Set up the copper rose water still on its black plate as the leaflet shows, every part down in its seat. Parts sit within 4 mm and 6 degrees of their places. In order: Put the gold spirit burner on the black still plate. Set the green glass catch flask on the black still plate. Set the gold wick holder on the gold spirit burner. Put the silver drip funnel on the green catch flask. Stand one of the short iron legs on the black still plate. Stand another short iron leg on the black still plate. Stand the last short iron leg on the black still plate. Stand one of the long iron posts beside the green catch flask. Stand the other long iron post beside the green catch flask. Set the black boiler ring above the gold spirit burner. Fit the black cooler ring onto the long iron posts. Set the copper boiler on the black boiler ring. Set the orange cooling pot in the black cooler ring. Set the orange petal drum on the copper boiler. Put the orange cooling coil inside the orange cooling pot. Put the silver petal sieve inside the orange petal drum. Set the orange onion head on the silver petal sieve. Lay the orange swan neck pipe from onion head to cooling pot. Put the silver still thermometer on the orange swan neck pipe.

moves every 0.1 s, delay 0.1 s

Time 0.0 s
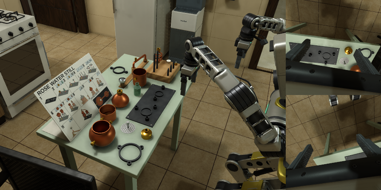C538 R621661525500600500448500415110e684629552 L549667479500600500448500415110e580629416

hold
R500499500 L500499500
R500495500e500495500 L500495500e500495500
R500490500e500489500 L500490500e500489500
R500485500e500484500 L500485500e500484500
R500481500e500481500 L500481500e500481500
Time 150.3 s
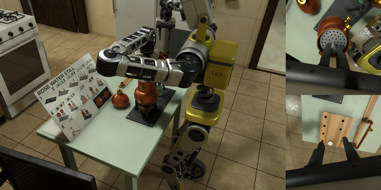C538 R530664599500600500400500502045e593626630 L502669509500600500600500507015e465614446

L500506500
L500506500
L500505500
L500505500
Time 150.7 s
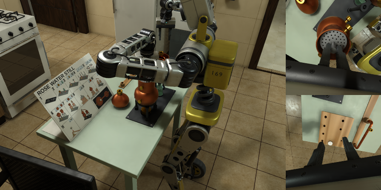C538 R530664599500600500400500502045e593626630 L502672509500600500600500507015e465615447

L500505500
L500505500
L500505500
L500505500
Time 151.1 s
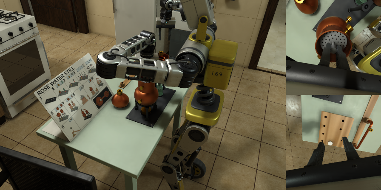C538 R530664599500600500400500502045e593626630 L502674509500600500600500507015e465617447

L500506500
L500506500
L500505500e500500500
L500504500e501498501
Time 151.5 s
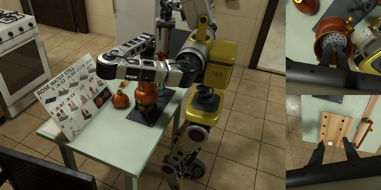C538 R530664599500600500400500502045e593626630 L502677509500600500600500507015e464618447

L500502500
hold
L500500500
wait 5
L500500500500500500519
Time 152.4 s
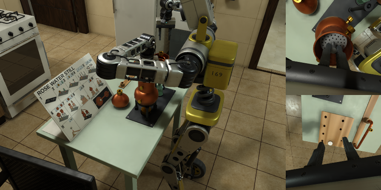C538 R530664599500600500400500502045e593626630 L502677509500600500600500507015e465617447

hold
hold
hold
L500496500
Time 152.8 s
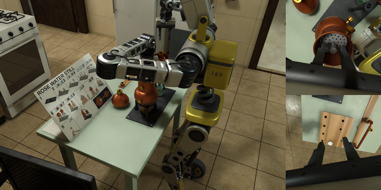C538 R530664599500600500400500502045e593626630 L502677509500600500600500507034e465617447

L500488500
L494480502
L483476506500501500500
L471478511499502500500
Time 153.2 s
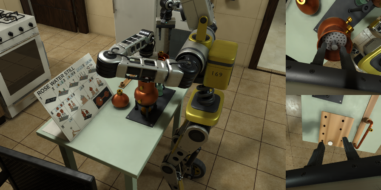C538 R530664599500600500400500502045e593626630 L500671510500600500600500507034e465615446

L461485515499502500500
L458497518500503500500
L460511519
L465525518500502501500
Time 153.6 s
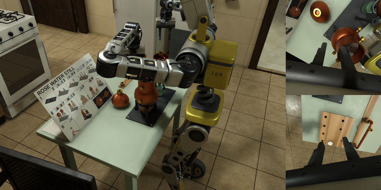C538 R530664599500600500400500502045e593626630 L483667516501600500600499503034e465615446

L472536517500502501500
L478542516500502501500
L480543516501502501500e497519513
L480543516501502500500e498519513
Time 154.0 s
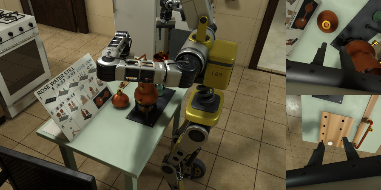C538 R530664599499600500400499502045e593626630 L471682524500600499600500500034e464623452

Re499502500 L481542515500502500500
L485537511
L492529507501501501500
L497518503
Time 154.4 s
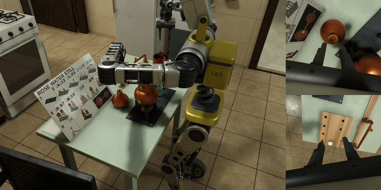C538 R530664599500600500400500502045e593627630 L464699529500600499600500498034e463632458

L499508501
L500502500500500500500
hold
hold
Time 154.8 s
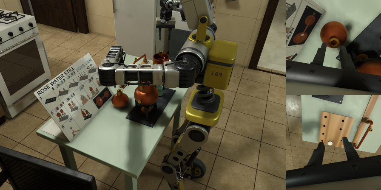C538 R530664599500600500400500502045e593626630 L463702530500600500600500497034e463635459

L500506500500500500520
L501513500
L501517500
L501518500
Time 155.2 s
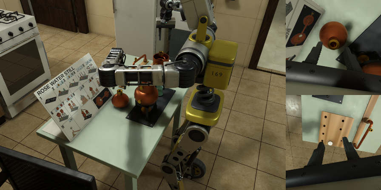C538 R530664599500600500400500502045e593626630 L464706529500600500600500497054e463636459

L500519500
L500517499
L500510499
L500503500
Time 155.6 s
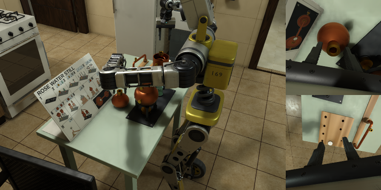C538 R530664599500600500400500502045e593626630 L464714529500600500600500497054e464640460

hold
hold
L500500500500500500466
hold
hold
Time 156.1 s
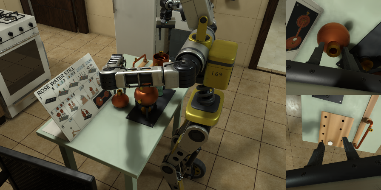C538 R530664599500600500400500502045e593626630 L464714529500600500600500497032e464641460

hold
L500497500
L500492500e499492500
L500480501
L500465501
